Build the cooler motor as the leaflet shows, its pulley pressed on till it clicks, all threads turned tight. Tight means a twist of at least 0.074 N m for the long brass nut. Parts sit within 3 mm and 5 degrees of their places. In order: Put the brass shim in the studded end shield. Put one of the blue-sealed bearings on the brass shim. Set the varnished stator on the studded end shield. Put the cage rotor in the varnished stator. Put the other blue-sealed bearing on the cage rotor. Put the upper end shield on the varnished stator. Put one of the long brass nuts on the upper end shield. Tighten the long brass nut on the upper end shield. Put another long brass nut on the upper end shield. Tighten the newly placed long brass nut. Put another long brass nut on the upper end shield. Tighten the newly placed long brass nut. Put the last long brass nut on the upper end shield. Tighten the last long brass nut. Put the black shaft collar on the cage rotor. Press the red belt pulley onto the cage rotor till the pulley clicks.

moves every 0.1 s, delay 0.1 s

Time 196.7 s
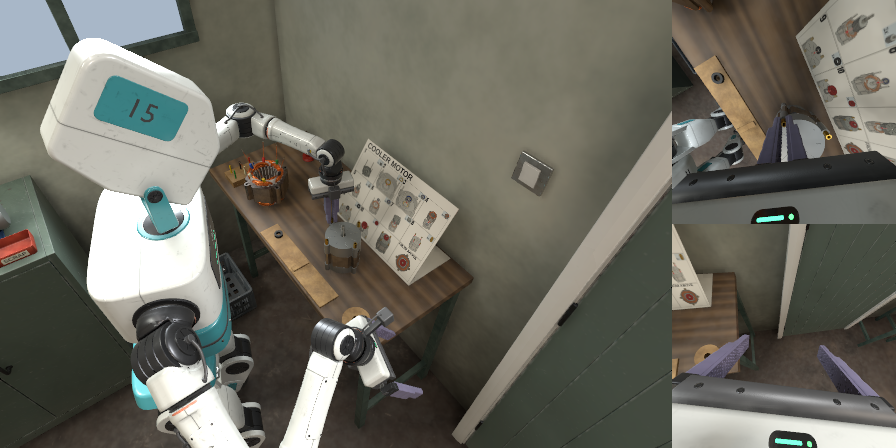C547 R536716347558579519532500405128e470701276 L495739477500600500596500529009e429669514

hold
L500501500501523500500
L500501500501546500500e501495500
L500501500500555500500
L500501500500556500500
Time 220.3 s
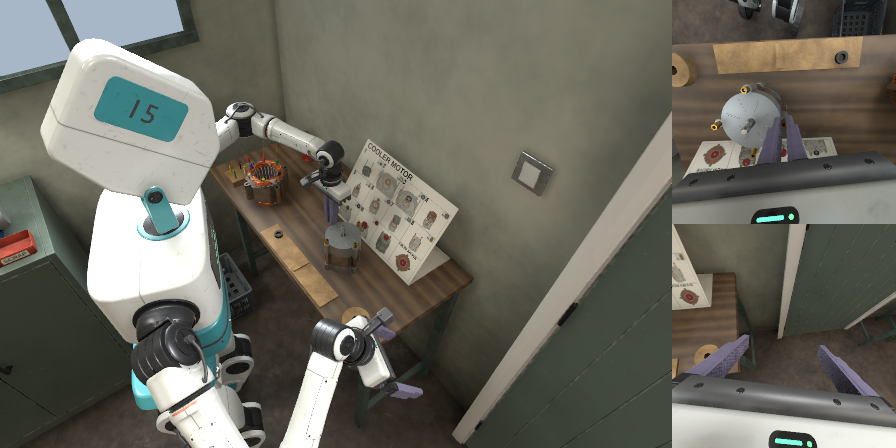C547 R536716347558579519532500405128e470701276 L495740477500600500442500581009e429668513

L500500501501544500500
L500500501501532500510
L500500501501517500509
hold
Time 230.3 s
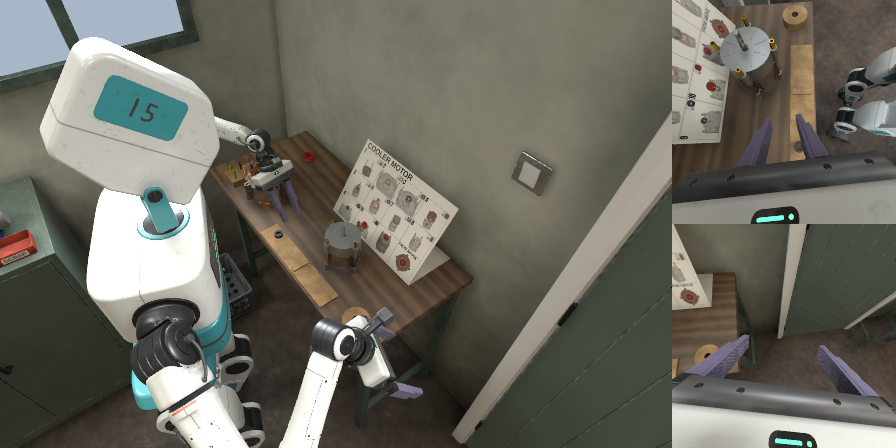C547 R536716347558579519532500405128e470701276 L462743484537587468434501425044e368667519

L483515510496462493500e459491480
L482520509497472494500e473492484
L481528507498484496500e485498490
L485531506499493499500
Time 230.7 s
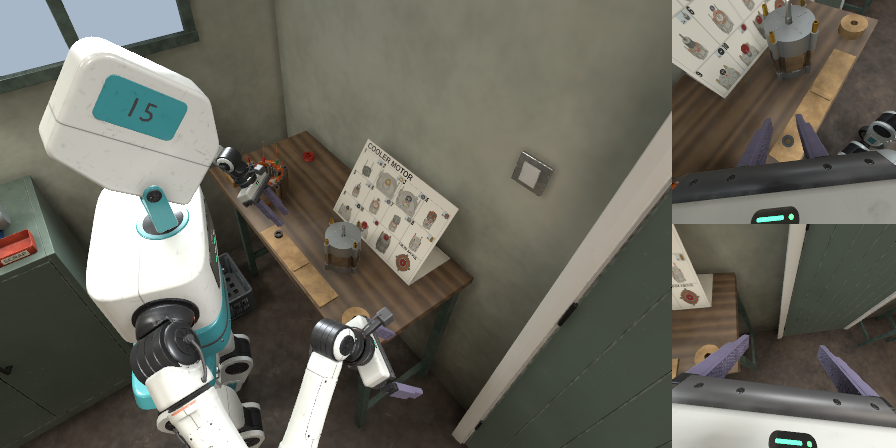C547 R536716347558579519532500405128e470700276 L453751488556582487476500403044e350663511

L492528504
L497522501
L499514500
L500507501
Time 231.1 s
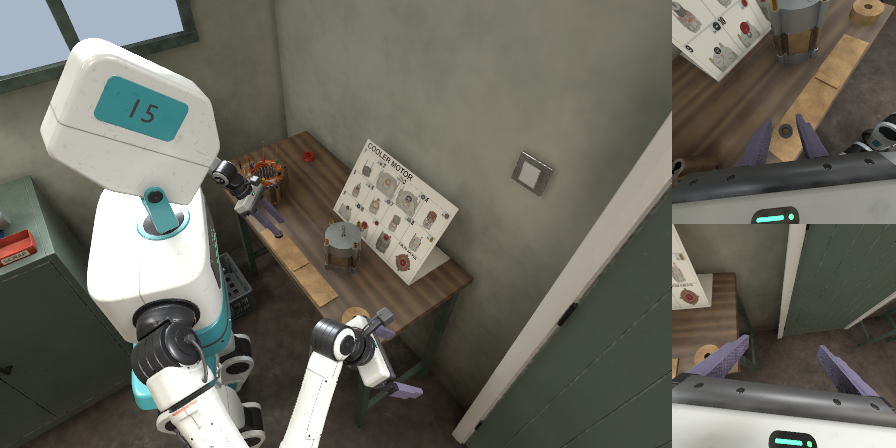C547 R536716347558579519532500405128e470701276 L450761489557581488480500402044e351665511

L500503501
hold
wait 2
L500503500
L500507500
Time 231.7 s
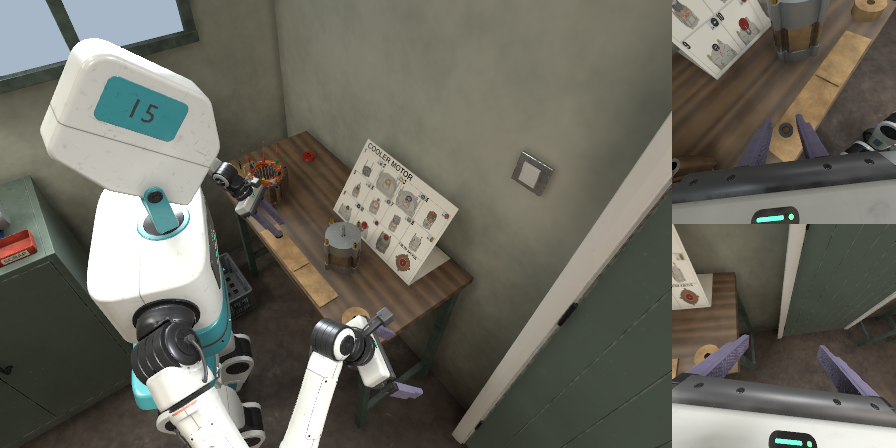C547 R536716347558579519532500405128e470701276 L450763490557581488480500402044e352666512

L500512500
L500514501
L500512500
L500508500
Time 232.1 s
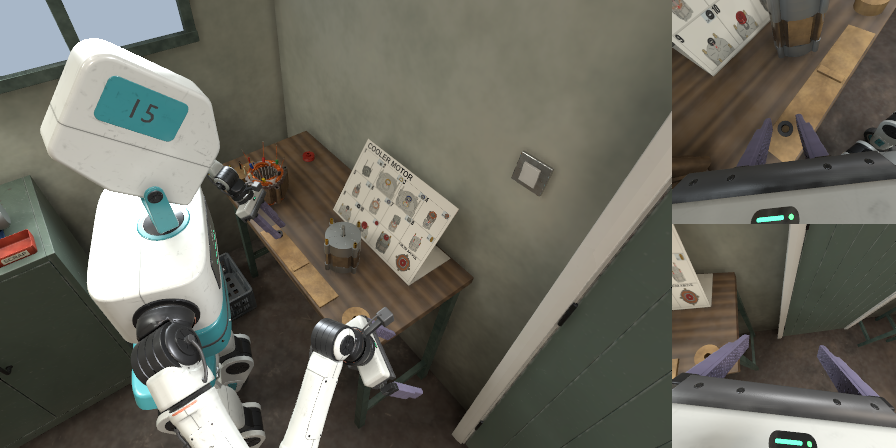C547 R536716347558579519532500405128e470701276 L450768490557581488480500402044e354667513

hold
L500501500
hold
L500500500500500500460
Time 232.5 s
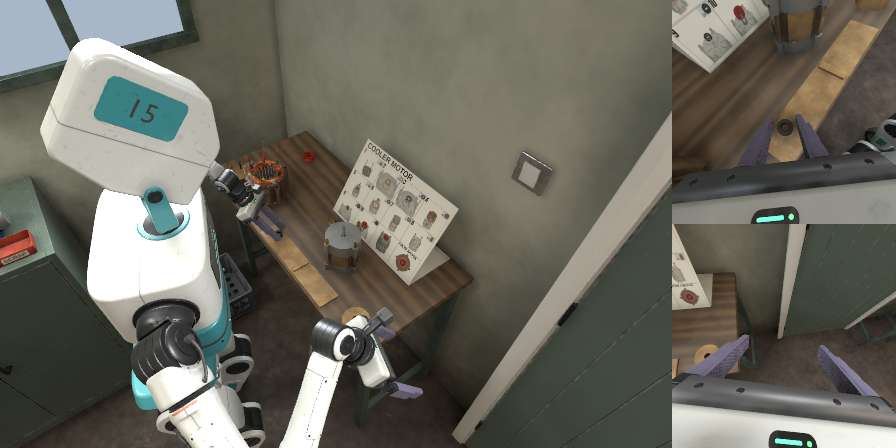C547 R536716347558579519532500405128e470701276 L450770490557581488480500402044e355668514

L500500500500500500460
L500500500500500500460
hold
L500500500500500500460
L500500500500500500490
L500500500500500500490
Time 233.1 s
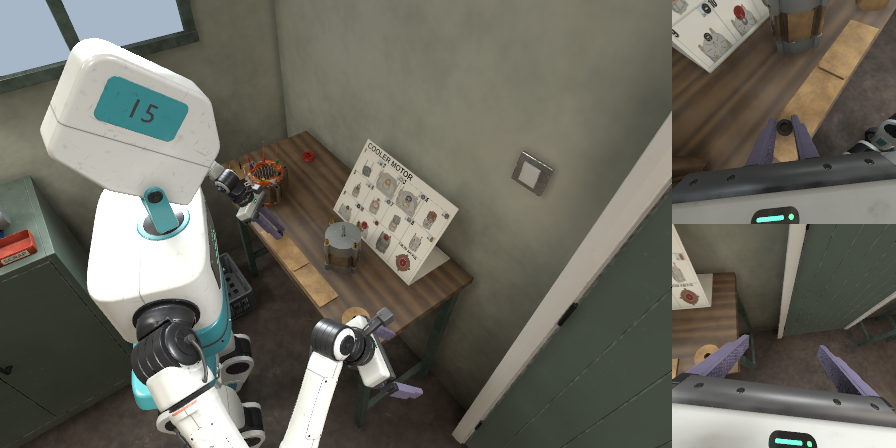C547 R536716347558579519532500405128e470701276 L450770490557581488480500402029e355668514

L500500500500500500490
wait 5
L500494499
L503487498
L512478495
L522472490
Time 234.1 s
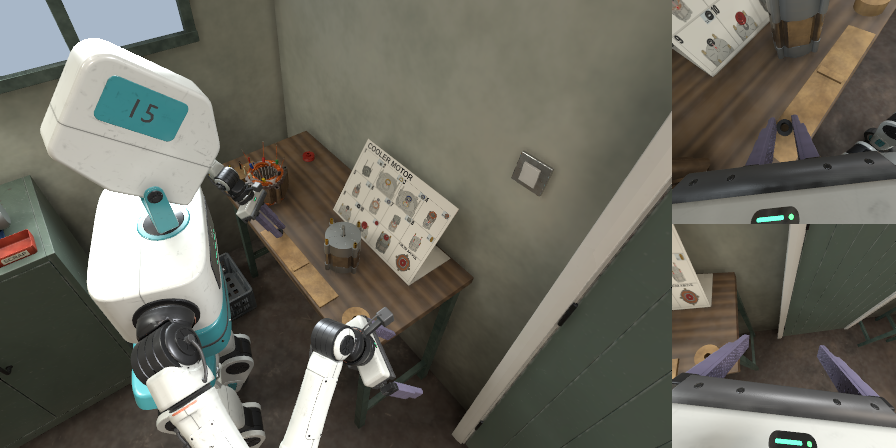C547 R536716347558579519532500405128e470701276 L451766489557581488480500402029e354667513

L531470486
L537469483
L539469482
L539469483
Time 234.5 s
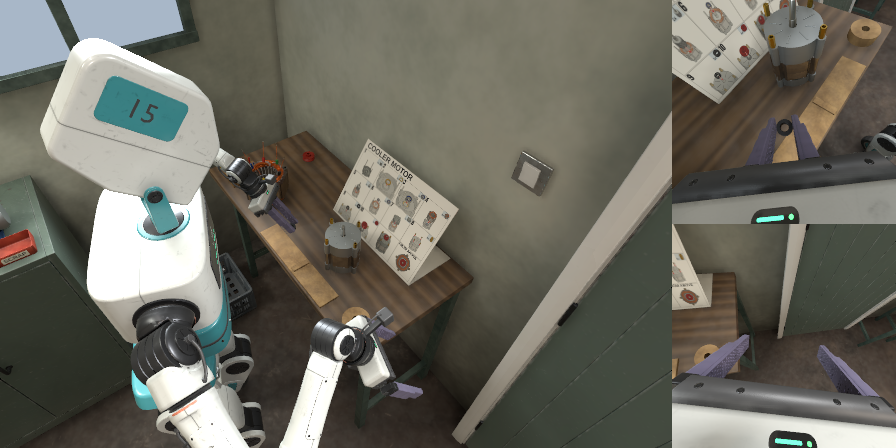C547 R536716347558579519532500405128e470701276 L463754484557581488480500402029e361668517

L539469483500500499500
L538469482
L538469482
Re500499500 L538469483e548489504
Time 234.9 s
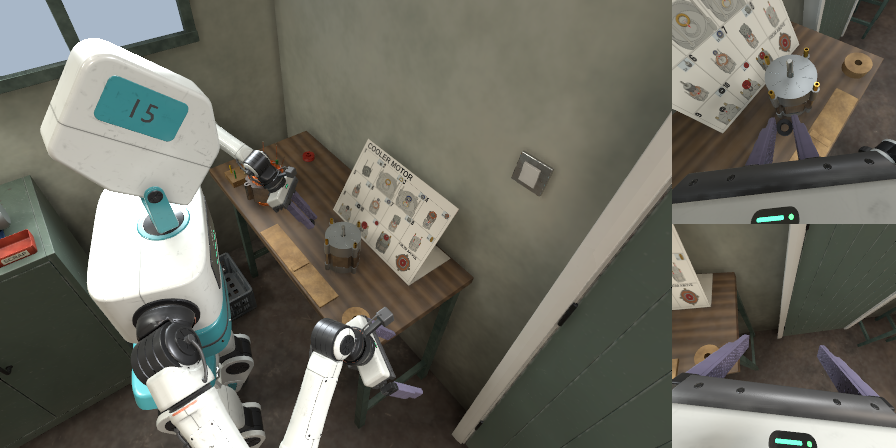C547 R536716347558579519532500405128e470701276 L480741476557581488480500402029e379669522

L539469483
L538470483
L534474484
L529480487
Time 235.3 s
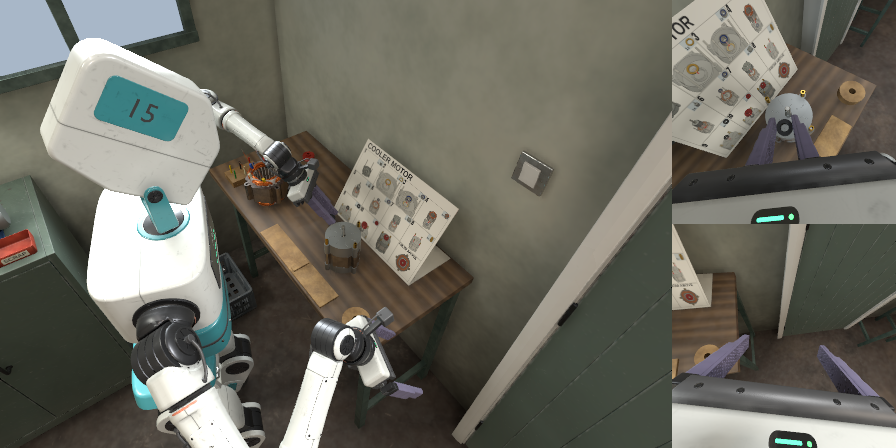C547 R536716347558579519532500405128e470701276 L497727468557581488480500402029e400663523

L520492491
L512503495
L505509498
L501509500
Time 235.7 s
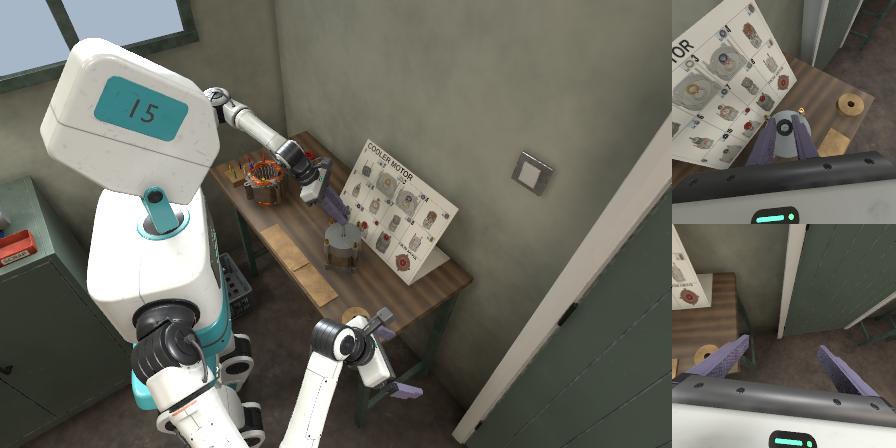C547 R536716347558579519532500405128e470701276 L507724464557581488480500402029e411661520

L500506500
hold
hold
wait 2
L500506500
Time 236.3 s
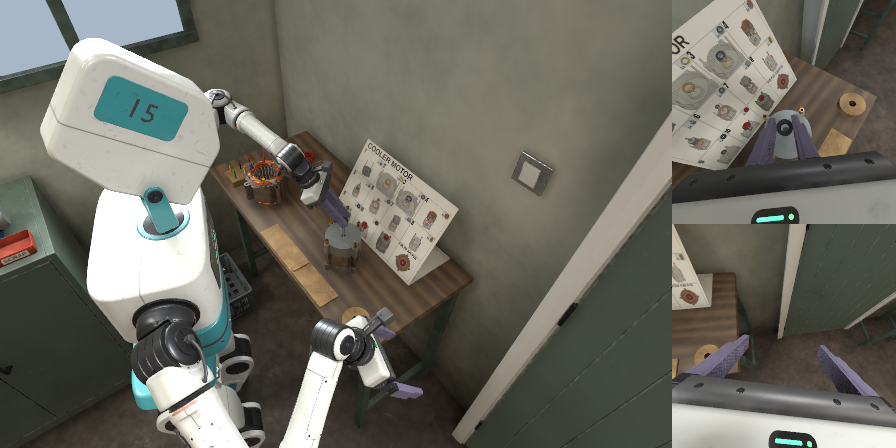C547 R536716347558579519532500405128e470701276 L507726464557581488480500402029e411662520

L500514500e504501498
L500520500
L500522500500500500500
L499521500
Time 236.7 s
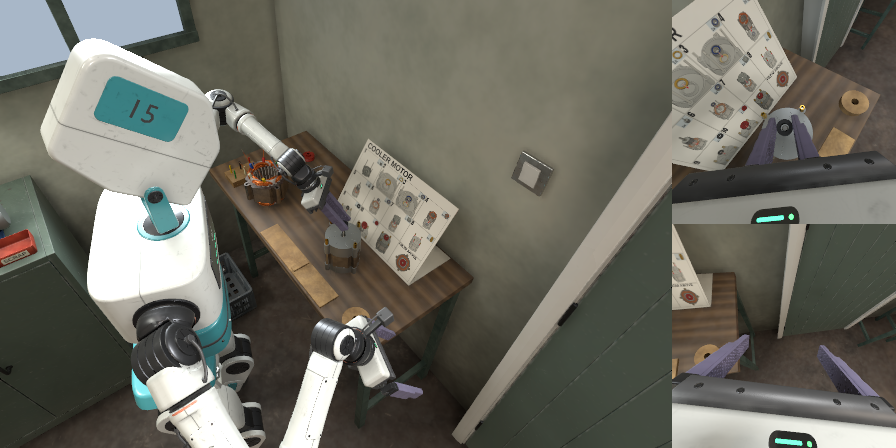C547 R536716347558579519532500405128e470701276 L507731464557581488480500402029e412663520

L500517500
L500513500
L500509500
L499505500
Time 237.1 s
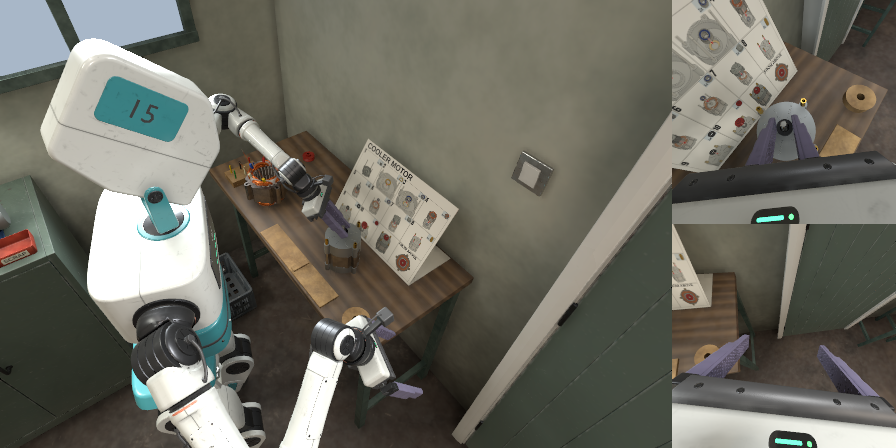C547 R536716347558579519532500405128e470701276 L507739464557581488480500402029e413666520

hold
L500501500
hold
L500501500500500501511
hold
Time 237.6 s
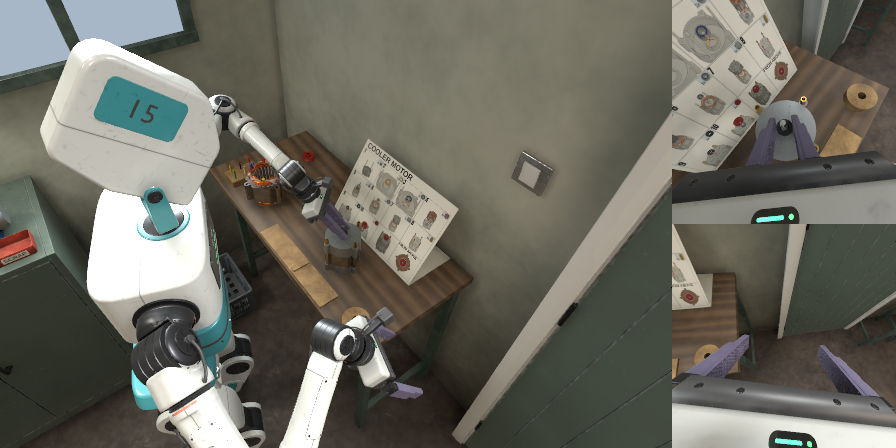C547 R536716347558579519532500405128e470701276 L507740464557581488480500402029e413667520

hold
hold
L500498500
L500494500
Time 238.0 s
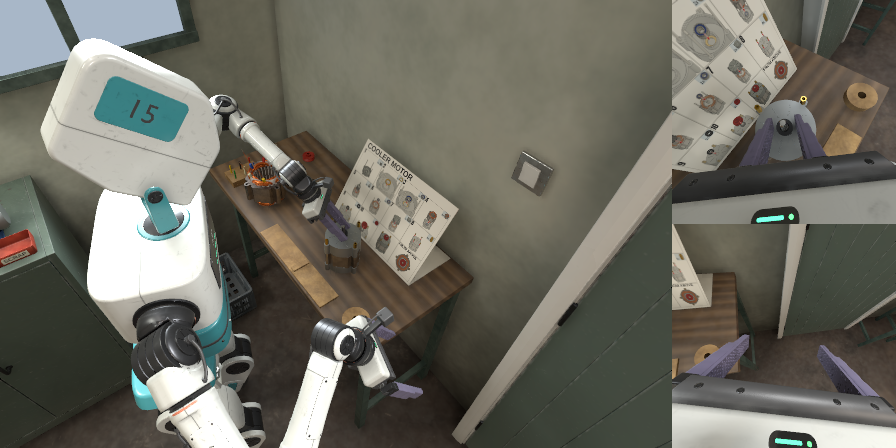C547 R536716347558579519532500405128e470701276 L507740464557582488480500402040e414667520

L500487501500499499500
L497477505500495499500
L493470511500491500500
L485471521500488500500e480489504
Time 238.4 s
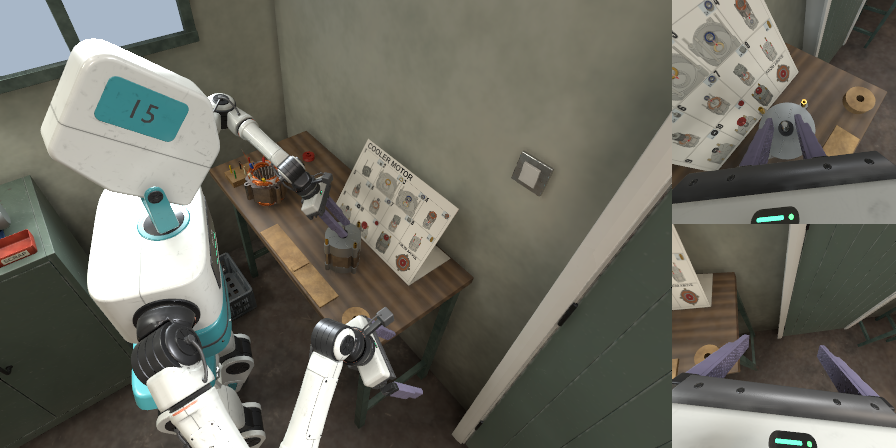C547 R536716347558579519532500405128e470701276 L506734465558581490483500401040e412665520

L478477531500485500500
L473488538500484500500
L472497540500483500500
L472502540500483500500
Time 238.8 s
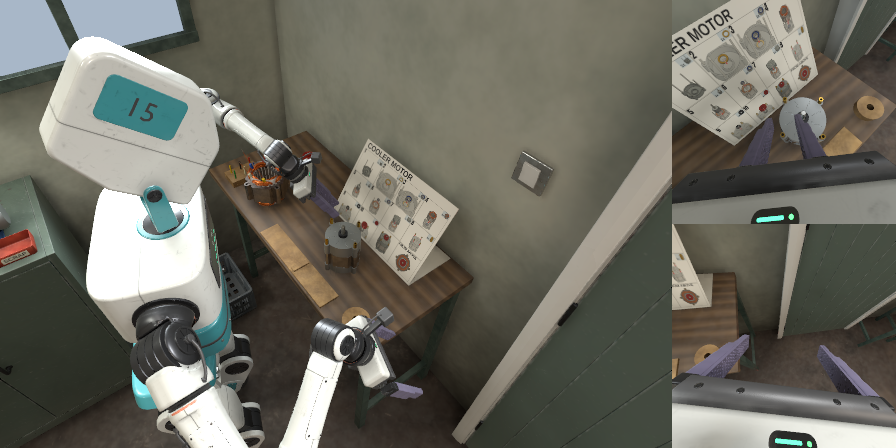C547 R536716347558579519532500405128e469700276 L497725477559581502504500400040e400663523

L471505539500483500500
L471507540501483500500
L471507540501483500500
L471507538500484500500
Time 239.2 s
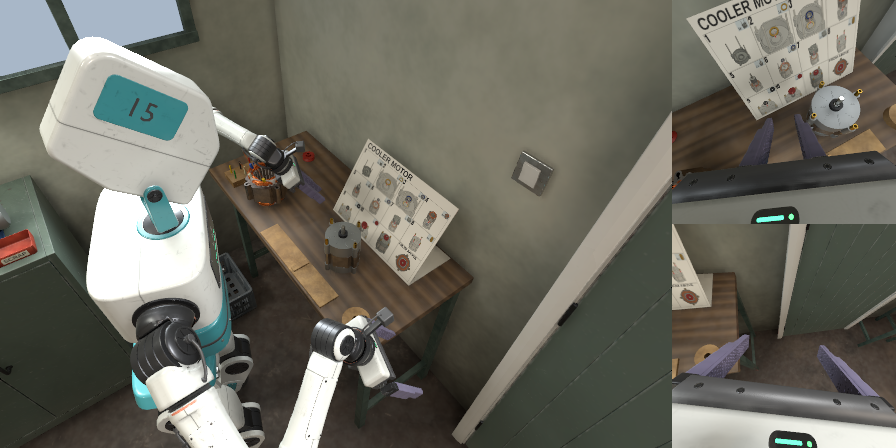C547 R536716347558579519532500405128e469700276 L485726495556581518530500404040e383666523

L473507536500486500500
L478505530501489500500
L483504522501492500500e481505493
L489503515500495500500e487505495
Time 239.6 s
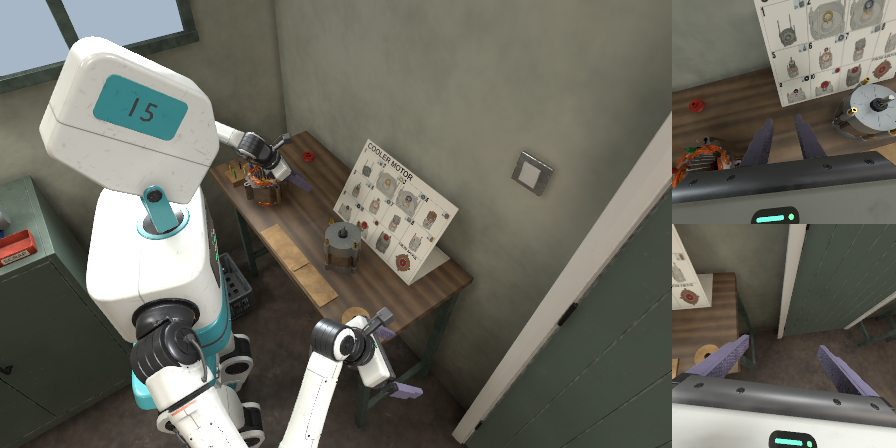C547 R536716347558579519532500405128e470700276 L473729510552580529549500413040e369668520

L494502509500497500500e493504497
L497500504
L499500501
hold
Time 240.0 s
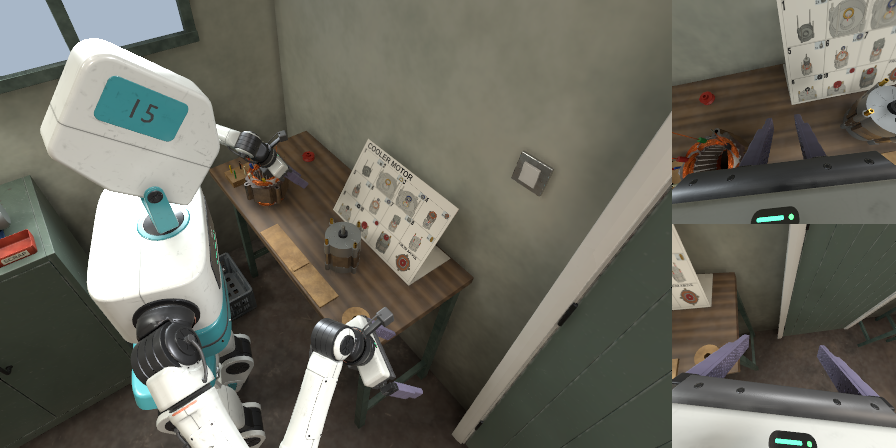C547 R536716347558579519532500405128e470701276 L470730514551580532553500415040e365669518

hold
B500500495
B500500482
R500500499 L501500499 B500500464
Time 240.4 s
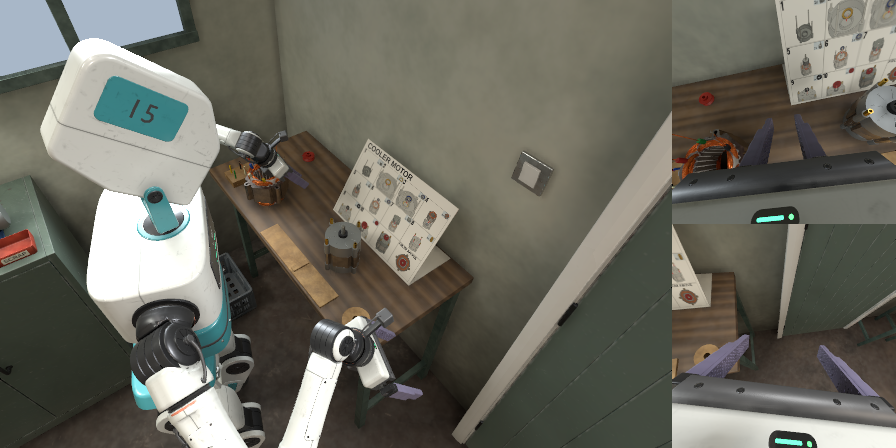C547 R536716346558579519531500405128e469701275 L471730514551580531552500415040e366669519

B500500450
B500500442
R499500499 B500500441
B500500447
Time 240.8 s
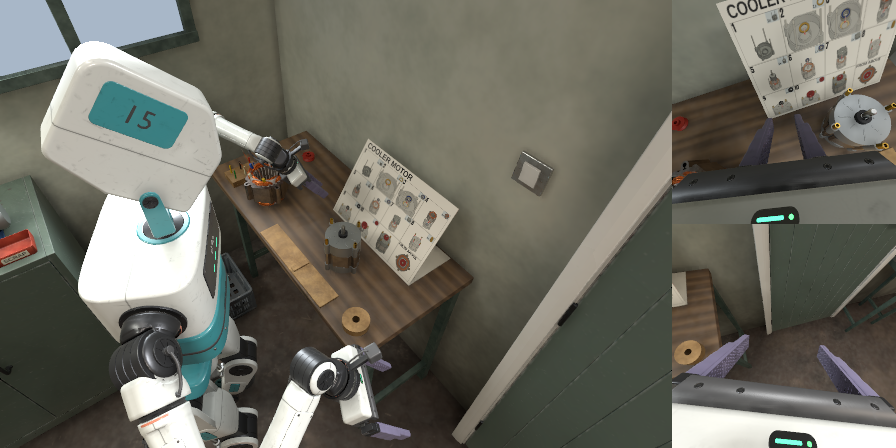C547 R530716328560579511518500402128e454701266 L488730503555580524541500409040e385669522

R500500500 B500500461
B500500480
R501500502
L499500501
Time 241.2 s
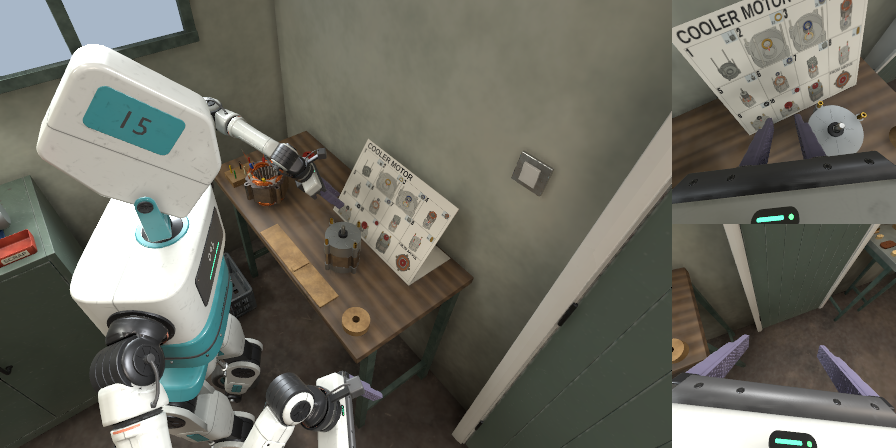C547 R521716311561579504506500400128e438701260 L501730490557580518529500404040e402669522

hold
hold
hold
L500500501
L498500506500498500500
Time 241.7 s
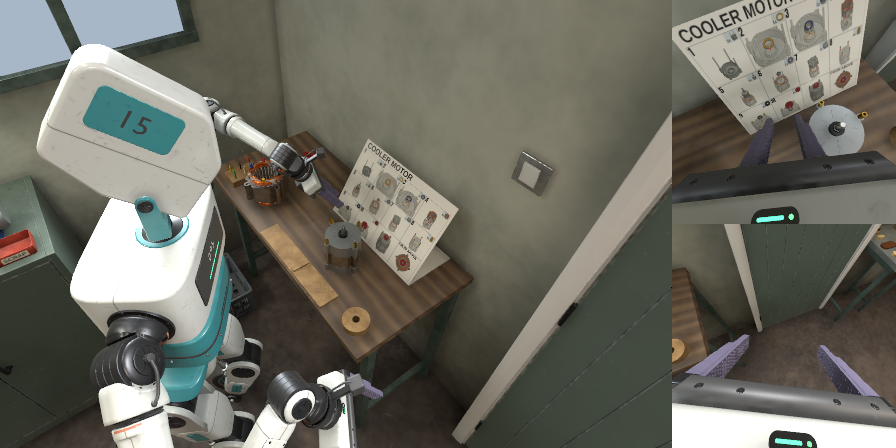C547 R522716312561579504507500400128e439701260 L501730491557580518530500404040e401669522

L497500514500496500500
L494501527500491499500
L491501538500487499500
L488501547500483499500
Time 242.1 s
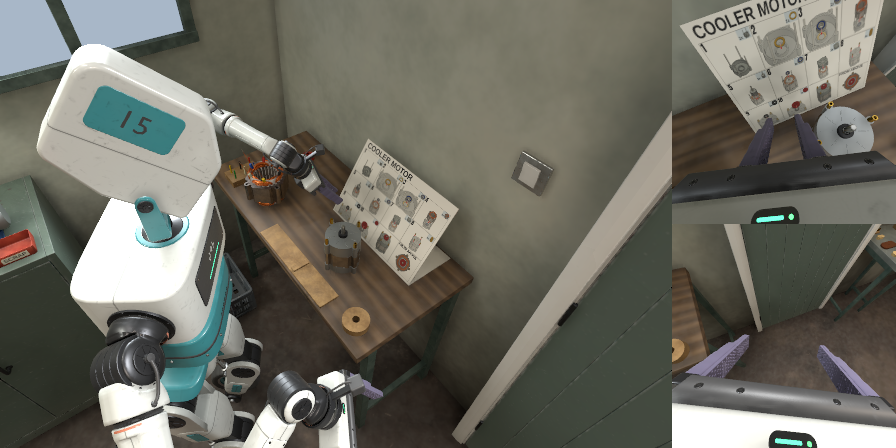C547 R522716312561579504507500400128e439701260 L500730495556580520534500406040e397670522

L487501551501481499500
L486501553501479499500e490503497
L486501553501478500500e494503499
L486500553501477500500e498502500
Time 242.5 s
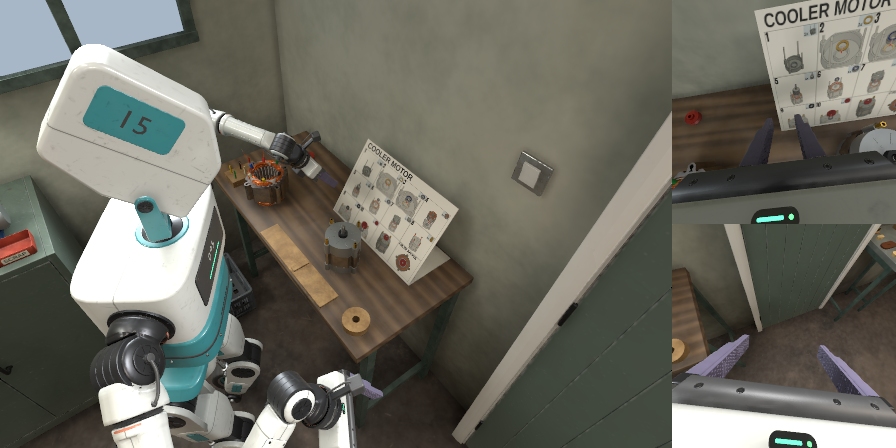C547 R522716312561579504507500400128e439701260 L494730519549579537560500420040e391671520

L485500553501477499500e501500500
L485501553502476499500e504500501
L484501552502476499500e508499502
L485501551501477500500e511499502
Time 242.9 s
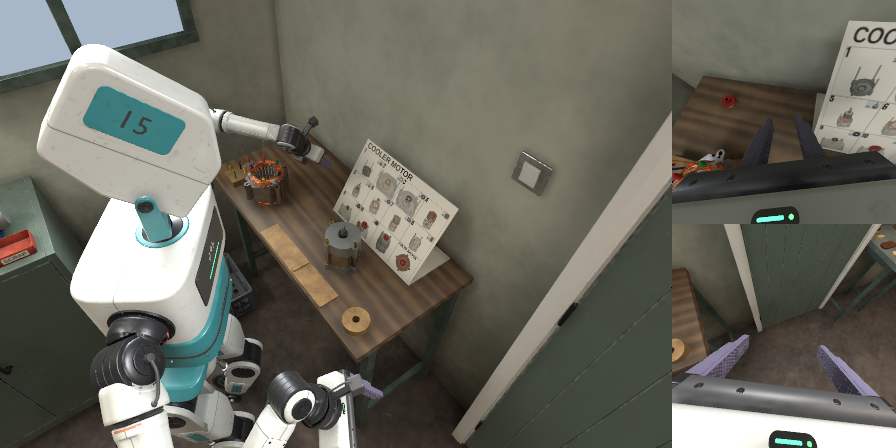C547 R522716312561579504507500400128e439701260 L487731542534578552584500446040e391671520

L484501551501477500500
L485501551502477499500
L484503551502478500500
L485505550501480500500
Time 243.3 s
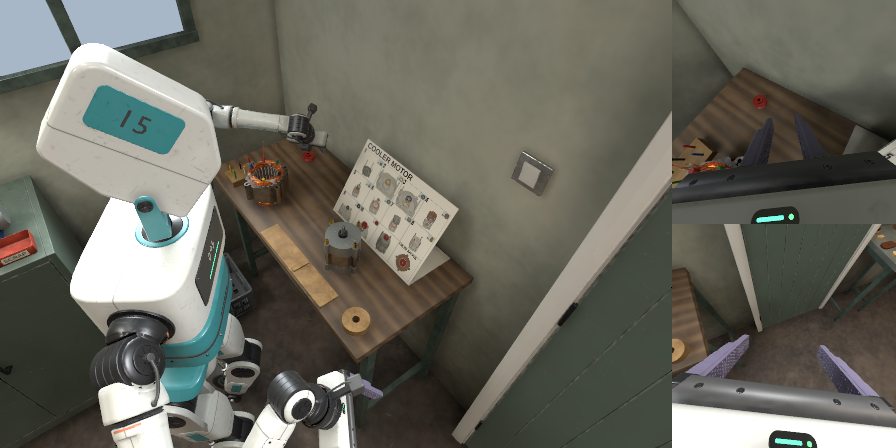C547 R522716312561579504507500400128e439701260 L480731565514577562598499479040e396670521

L485508548501481500500
L486513547502483500500
L487519545502486500500
L489526542501492500500
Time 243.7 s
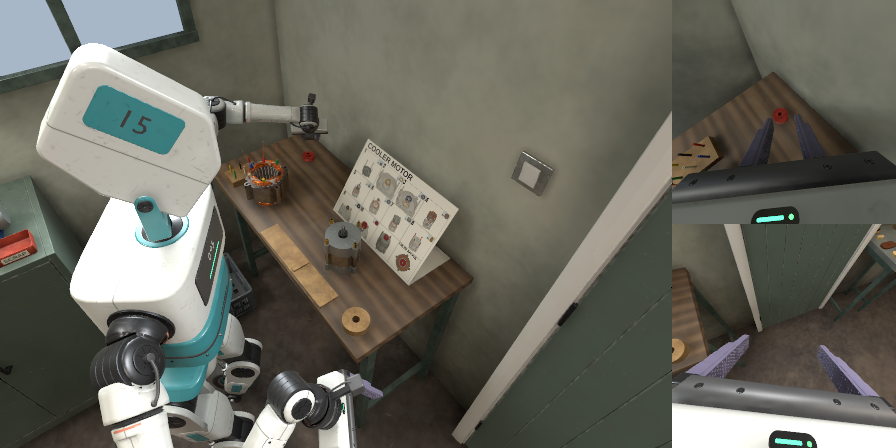C547 R522716312561579504507500400128e439701260 L473735586495576564600500508040e406668522

L491532536500497500500
L494537527
L497539518
L499536509
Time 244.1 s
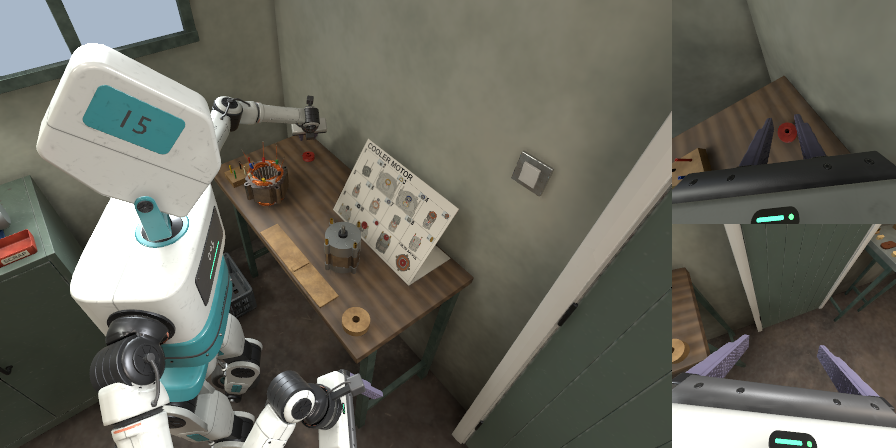C547 R522716312561579504507500400128e439701260 L469746601489576564599500517040e417669522

L500530504
L500520501
L501512499
L501506499
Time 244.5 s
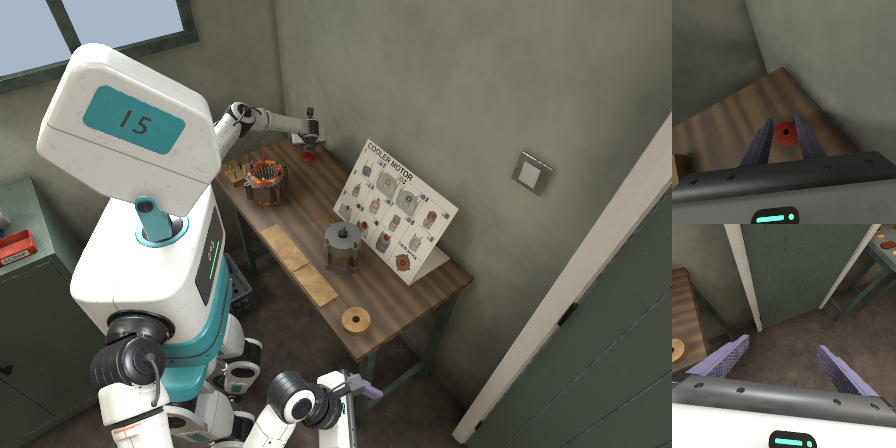C547 R522716312561579504507500400128e439701260 L469760605490576564599500516040e425673520

hold
hold
hold
hold
L500505500
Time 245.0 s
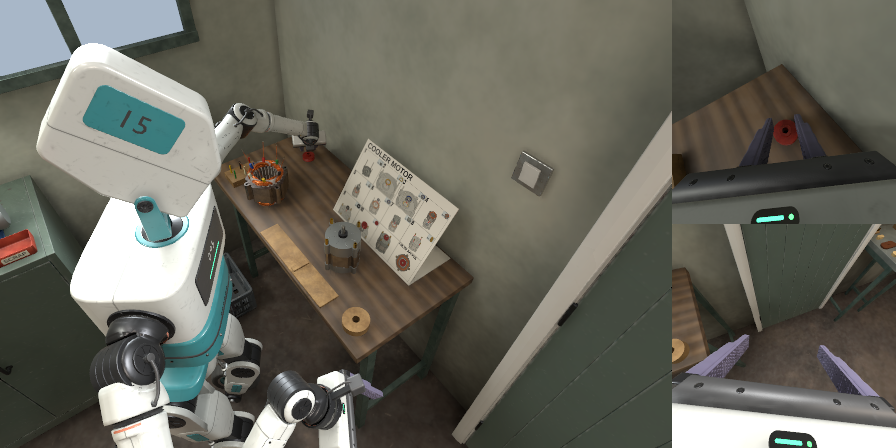C547 R522716312561579504506500400128e439701260 L469762605490576564599500516040e425674520

L499511499e507501498
L499513499
L501510500
L499506500
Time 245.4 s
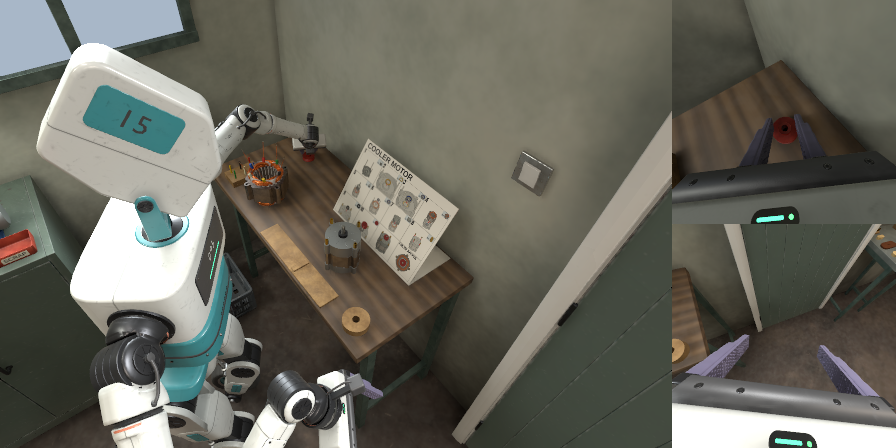C547 R522716312561579504507500400128e439701260 L469767605490576564599500515040e428674519

hold
L500500500
L500500500500500500460
hold
hold
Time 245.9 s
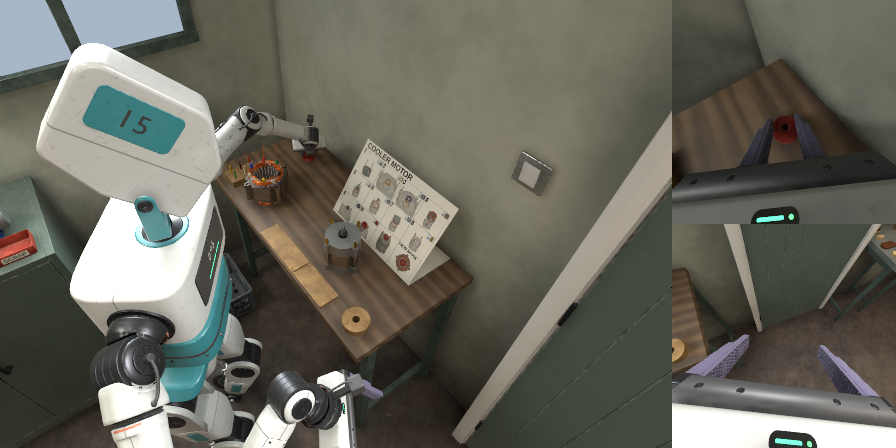C547 R522716312561579504507500400128e439701260 L469768605490576564599500515040e429675519

L500500500
hold
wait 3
L500494500
L500486500
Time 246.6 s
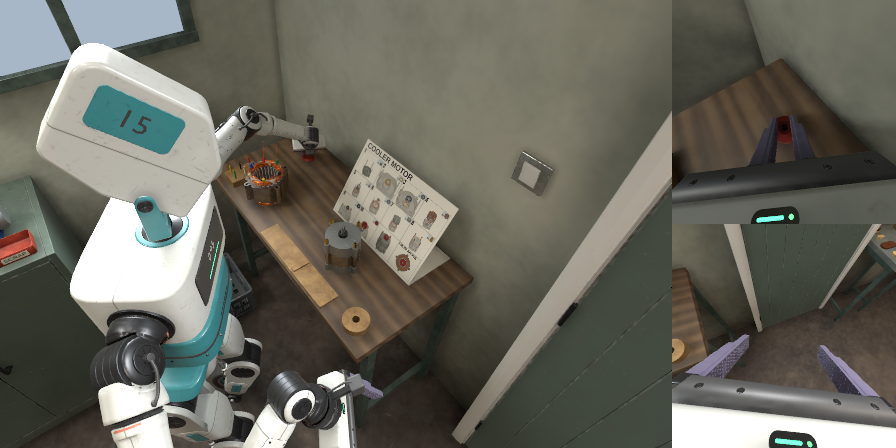C547 R522716312561579504506500400128e439701260 L469768605490576564599500515022e429675519

L500473498
L501462494
L503456488
L504455481
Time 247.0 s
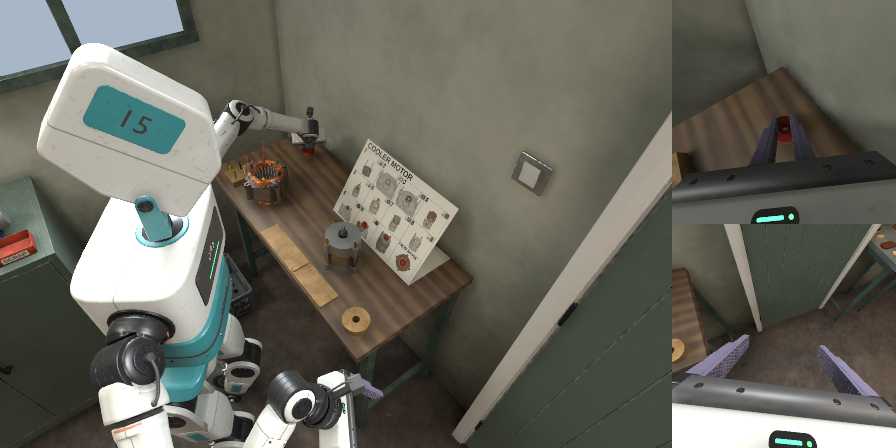C547 R522716312561579504506500400128e439701260 L469759604490576564599500515022e421671521

L506458472
L508463466500502500500
L511469461500507500500
L512474457500512501500
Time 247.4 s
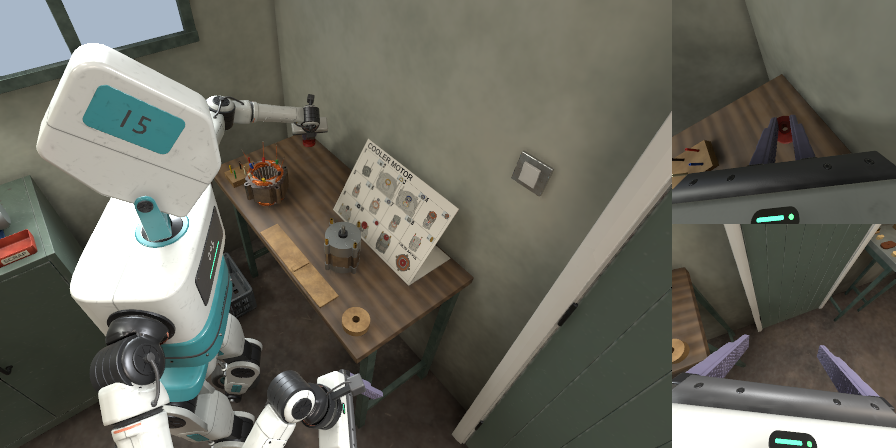C547 R522716312561579504506500400128e439701260 L472739592492576565599499514022e409668522

L514480454500517501500e475505498
L515484451500520500500e476508497
L516488450500521500500
L516490449500522500500
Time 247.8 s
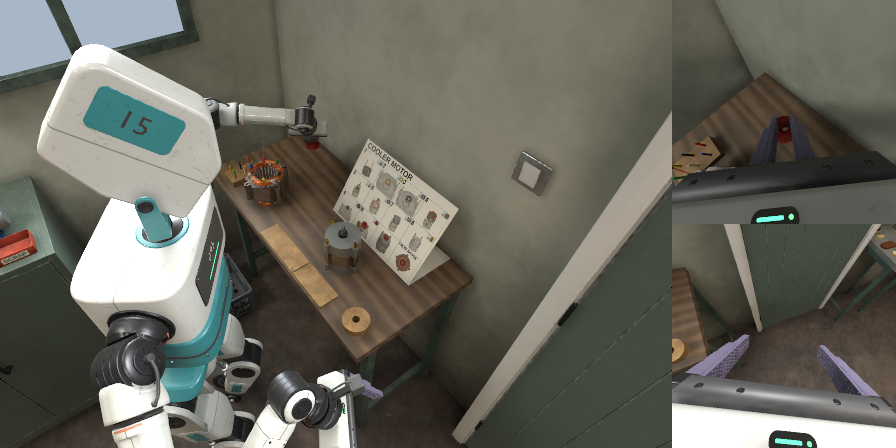C547 R522716312561579504506500400128e439701260 L477729572507575565600499490022e398670522

L516493448499523501500
L517494447499524501500
L517496446499524501500e489503498
L516496446499525500500e489504497
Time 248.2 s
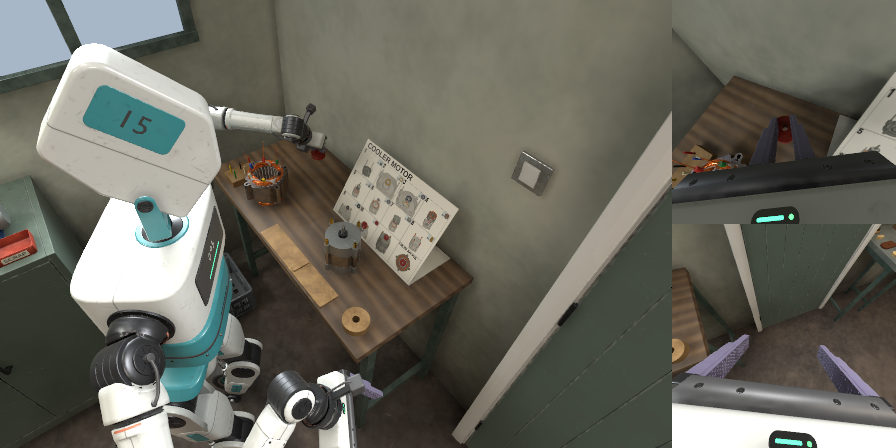C547 R522716312561579504506500400128e439701260 L484724550528575560591500458022e391671520

L516495446500525500500e491502498
L516495445500525500500e494501499
L515495445499525501500e497501500
L515494446499525501500e500500501
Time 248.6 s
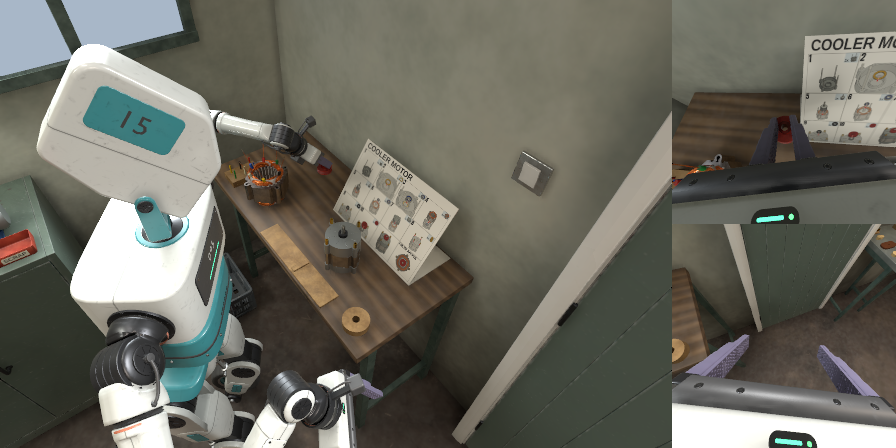C547 R522716312561579504506500400128e439701261 L491722527548575546569500428022e388672519

L515494446500525500500e505498501
L514495445500524500500e509500502
L514494445499523500500
L513494445499523500500
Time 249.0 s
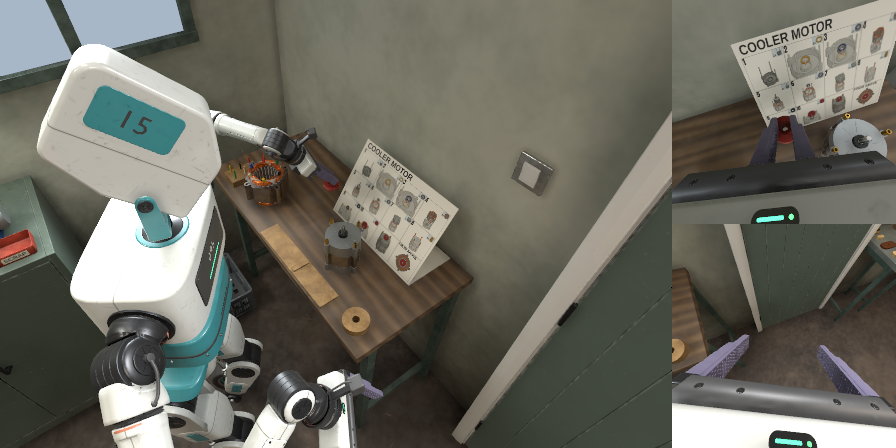C547 R522716312561579504506500400128e439701260 L498719503560575525538501407022e390672520

L512494445500523500500
L512494446500521500500
L511496450499519500500
L510498455499516500500
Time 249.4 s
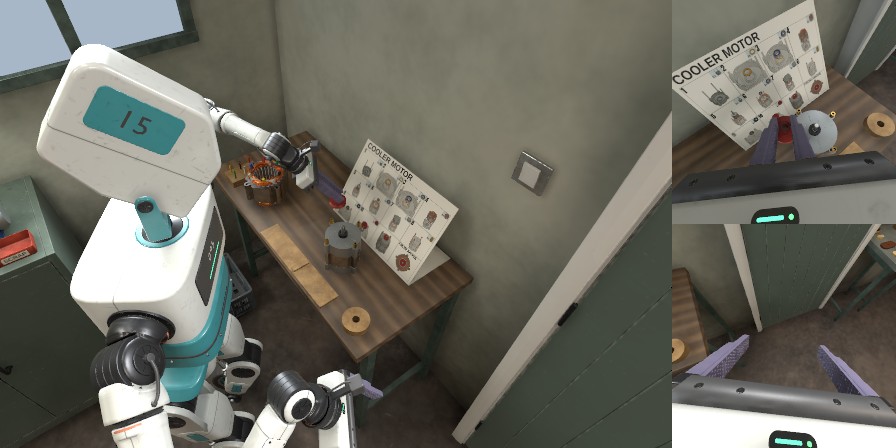C547 R522716312561579504506500400128e439701260 L503717479565576504505501400022e400670522

L507504468500512500500
L504511481500508500500
L501513492
L500510498
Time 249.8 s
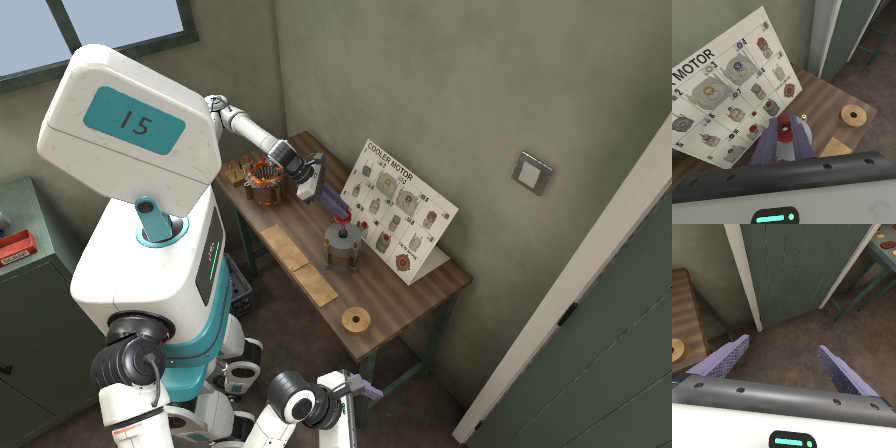C547 R522716312561579504506500400128e439701260 L506719464564576492486500401022e409668522

L500506500
hold
hold
hold
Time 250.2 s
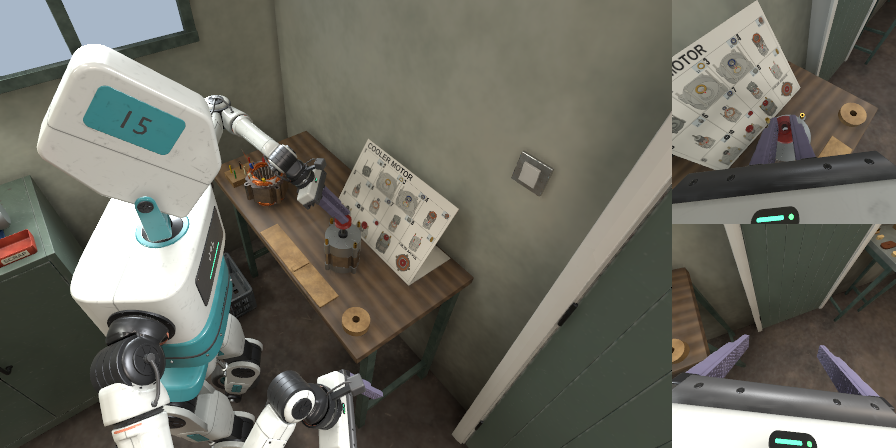C547 R522716312561579504507500400128e439701260 L506722464565576491486500401022e409668522

hold
L500504501
L500510501
L500515501
L500517501
L500516501
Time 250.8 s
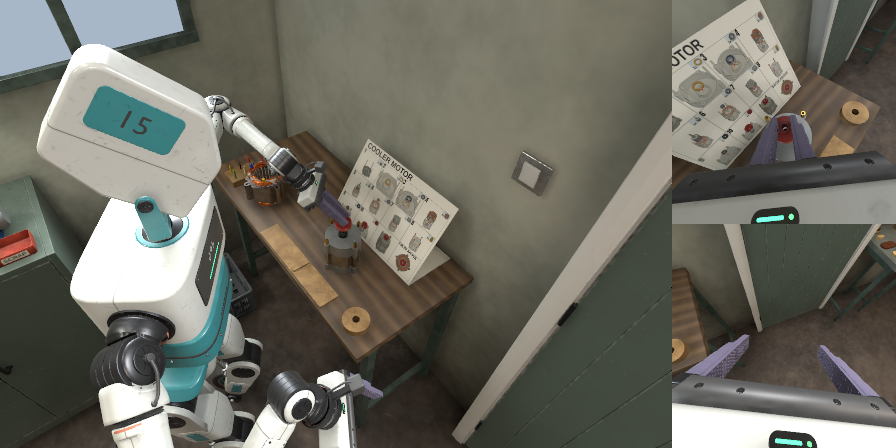C547 R522716312561579504506500400128e439701260 L507725464565576491486500401022e409668522

L500515500
L500514500500500500500
L500512500
L500510500
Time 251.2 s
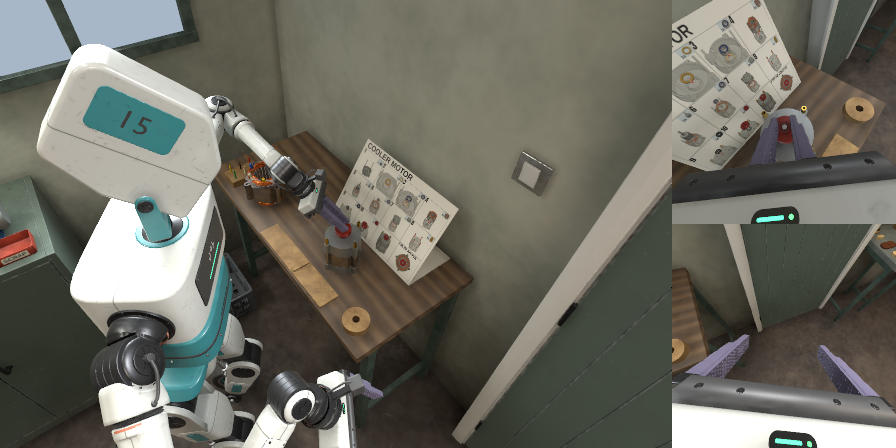C547 R522716312561579504506500400128e439701260 L507732464565576491486500401022e410668522

L499514501
L499518501
L499520501
L499520502
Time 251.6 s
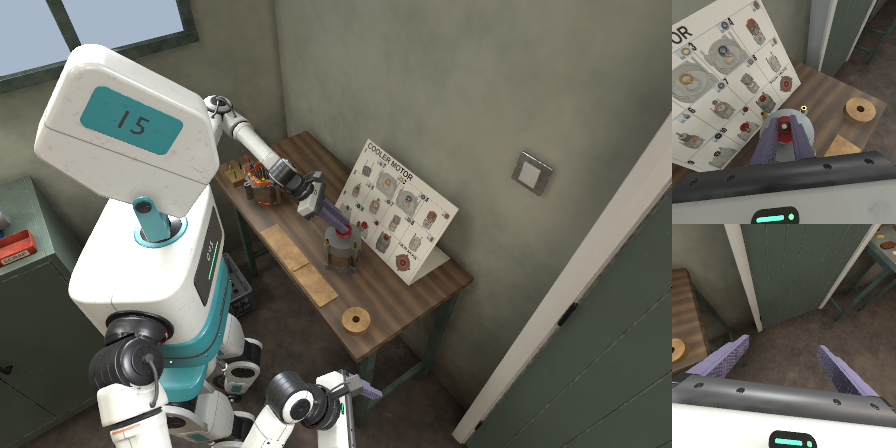C547 R521716312561579504507500400128e439701261 L507733464567573490485501401022e410668522

hold
hold
L499514502
L499509502
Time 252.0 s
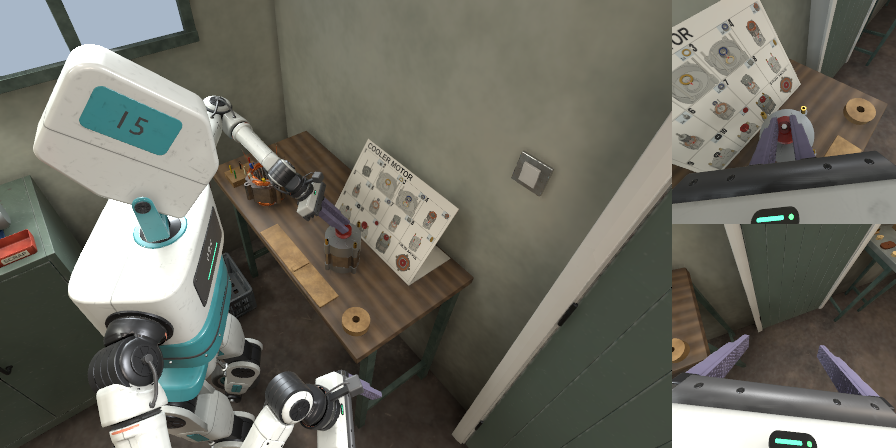C547 R521716312561579504507500400128e439701260 L507733464568573490485501401022e409668522

L499503502
L499498501
L500496501
hold
